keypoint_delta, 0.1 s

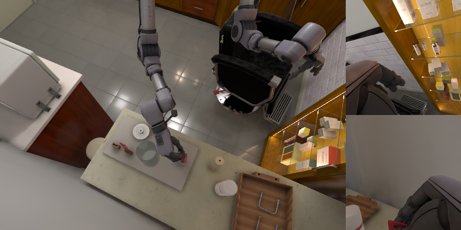R 38 784 163, 64 74 -22, -14 -17 -97, 0, tips 15 39 124, 21 54 126, 5 53 125, -12 43 56, -28 40 50. L 555 675 481, -1 99 -12, -96 -5 -28, 96, tips 15 12 123, 26 -105 124, 5 -106 125, -16 -106 122, -40 -102 103. Base. Camera 1054, 0 92 40, 100 0 0

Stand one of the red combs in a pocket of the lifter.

R499499500499500501500500501t501510497i500494498m500495498r500500500l500500500 B500500500
